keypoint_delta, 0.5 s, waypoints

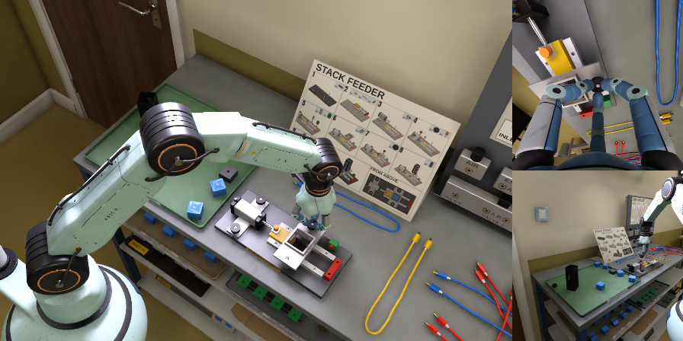R 138 1117 682, 1 100 1, 100 -1 7, 14, tips 0 -15 146, 13 6 146, -12 7 146. Base. Camera 2104, 0 80 60, 100 1 0

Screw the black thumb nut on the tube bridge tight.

R501506500514501535482501462t500500500i500505501m496500501 B500500500
